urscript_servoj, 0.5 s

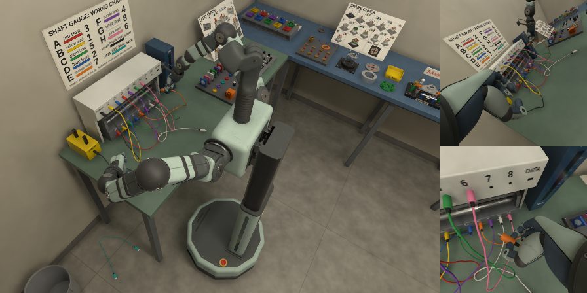R joints 144 8 0 107 -2 -13 63, 551 -188 1064, 11 65 -76, 53 -68 -50, 3, tips 15 27 90, 16 48 92, 5 38 53, -8 36 47. L joints 170 45 -38 118 -38 -36 -70, 394 302 1102, 5 -41 -91, -67 66 -34, 14, tips 14 -21 90, 14 -58 91, 6 -37 62, -8 -34 55. Torso joints 808. Base. Camera -178 748 2106, 23 -57 -79, -88 -47 8
servoj([2.5096, 0.1334, 0.0008, 1.8681, -0.0431, -0.2230, 1.1067]) # right
rq_move(246) # right
set_thumb([0.015, 0.027, 0.090]) # right
set_index([0.016, 0.048, 0.092]) # right
set_middle([0.005, 0.038, 0.053]) # right
set_ring([-0.008, 0.036, 0.047]) # right
servoj([2.9589, 0.7770, -0.6587, 2.0669, -0.6551, -0.6266, -1.2229]) # left
rq_move(212) # left
set_thumb([0.014, -0.021, 0.090]) # left
set_index([0.014, -0.058, 0.091]) # left
set_middle([0.006, -0.037, 0.062]) # left
set_ring([-0.008, -0.034, 0.055]) # left
set_torso([0.808])
set_base([0.000, 0.000, 0.0000])

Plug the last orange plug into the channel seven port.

servoj([2.5134, 0.1159, 0.0846, 1.8480, 0.0991, -0.2675, 1.5085]) # right
rq_move(255) # right
set_thumb([0.016, 0.043, 0.082]) # right
set_index([0.018, 0.033, 0.083]) # right
set_middle([0.005, 0.037, 0.053]) # right
set_ring([-0.008, 0.036, 0.048]) # right
rq_move(213) # left
set_middle([0.006, -0.036, 0.062]) # left
set_ring([-0.009, -0.034, 0.056]) # left
set_base([0.000, 0.000, 0.0003])
